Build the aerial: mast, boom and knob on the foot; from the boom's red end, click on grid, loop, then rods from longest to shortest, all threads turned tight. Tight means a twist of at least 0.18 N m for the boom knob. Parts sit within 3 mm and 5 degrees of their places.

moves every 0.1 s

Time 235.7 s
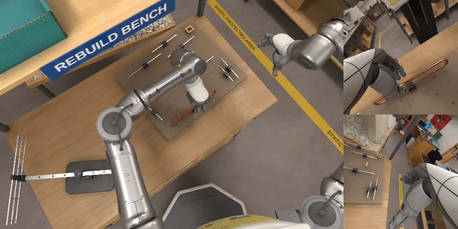C573 R586707375500600500476500597104t509490633i525612635m507613635r489613631e665684312 L523753346500600499435500576025t515470635i526429635m507429636r489456571e457685302

L500504497501501499500
L501510496
L501516496
L501518497e505511502
L500517498e505509502
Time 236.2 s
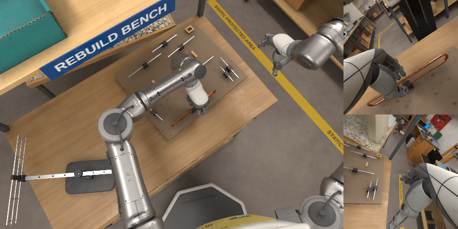C573 R586707375500600500476500597104t509490633i525612635m507613635r489613631e665684312 L523761345500600500436500576025t515470635i526429635m507429636r489456571e457689302

L499513499
L499507499
hold
hold
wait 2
L499500498t501496500i500502501m500503500
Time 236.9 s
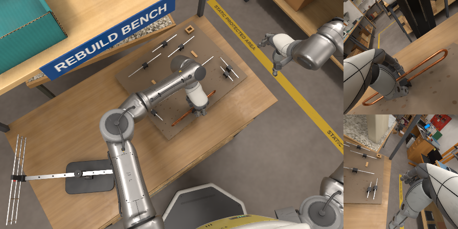C573 R586707375500600500476500597104t509490633i525612635m507613635r489613631e665684312 L523763346500600500436500576025t515470635i526429635m507429636r489456571e457690302

L499501498t501494500i500504501m500506500
Lt501494500i500505500
Lt501494500i500507500m500506500
L500499499t500499500i500507500m500501500
L500498499t501494498i499503499m500503499
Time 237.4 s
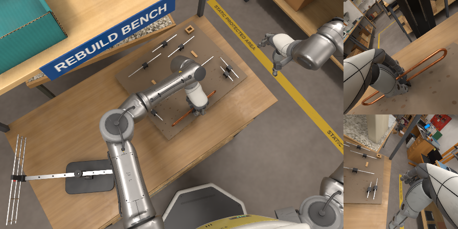C573 R586707375500600500476500597104t509490633i525612635m507613635r489613631e665684312 L523764345500600500436500576015t516467635i526436637m507434636r489456571e457691302

L500494499t502484495i499505497m499506497r500500498
L498489498t503475491i498508496m499510495r500500497
L492480495500499500500t503474490i498511495m499512494r500500497
L484473491500497500500t503475491i498512496r500500497e482483492
L472473485500495500500t502476491r500500497e469480485
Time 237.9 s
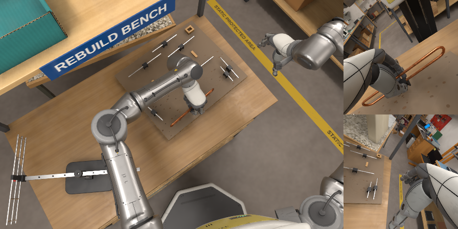C573 R586707375500600500476500597104t509490633i525612635m507613635r489613631e665684312 L519755343500600501433500575012t516463634i526435635m507435635r489456567e453686300

L461478479500493500500t502476491r500500497e459483479
L454483475500491500500t502476491r500499497e452487472
L452484474499491500500t502476491r500499497e454488469
L452485474499491500500t502476491r500499497e457487466
L452485474499491500500t502476491r500499497e459487463
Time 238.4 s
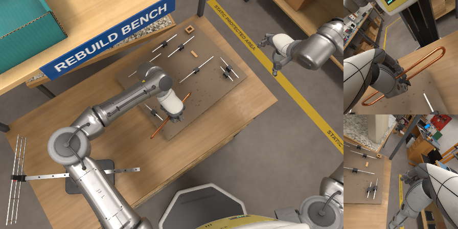C573 R586707375500600500476500597104t509490633i525612635m507613635r489613631e665684312 L496747331500600501423499563012t516464634i526435635m507435635r489455562e429677285

L451485474499491500500t502476491e462489462
L451485474499491500500t502476491r500499498e465491460
L452486474499491500500t502476491r500499499e468491458
L452486474499491500500t502476491e472491458
L452485474499491500500t502476491e475491457
